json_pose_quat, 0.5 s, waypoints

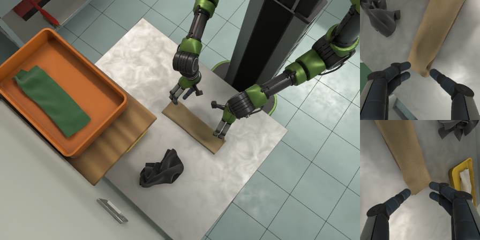R 383 -99 899, 49 -1 -87, 84 -28 47, 37, tips 0 -28 146, 12 27 147, -12 26 146. L 380 109 898, 49 1 -87, -83 -31 -47, 38, tips 0 28 145, 12 -27 146, -12 -27 147. Base. Camera 729 210 2141, -21 -19 -96, -66 75 0
{"right": {"position": [0.383, -0.099, 0.899], "rotation": [0.156, 0.773, 0.581, 0.200], "gripper": 0.037, "thumb": [0.000, -0.028, 0.146], "index": [0.012, 0.027, 0.147], "middle": [-0.012, 0.026, 0.146]}, "left": {"position": [0.380, 0.109, 0.898], "rotation": [0.151, -0.783, 0.568, -0.202], "gripper": 0.038, "thumb": [0.000, 0.028, 0.145], "index": [0.012, -0.027, 0.146], "middle": [-0.012, -0.027, 0.147]}, "base": [0.000, 0.000, 0.000]}

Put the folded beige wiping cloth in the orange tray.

{"right": {"position": [0.410, -0.092, 0.889], "rotation": [0.101, 0.921, 0.352, 0.130], "gripper": 0.040, "thumb": [0.000, -0.029, 0.145], "index": [0.012, 0.029, 0.146], "middle": [-0.012, 0.028, 0.146]}, "left": {"position": [0.408, 0.108, 0.889], "rotation": [0.095, -0.925, 0.344, -0.128], "gripper": 0.041, "thumb": [0.000, 0.030, 0.145], "index": [0.012, -0.028, 0.146], "middle": [-0.012, -0.029, 0.147]}}
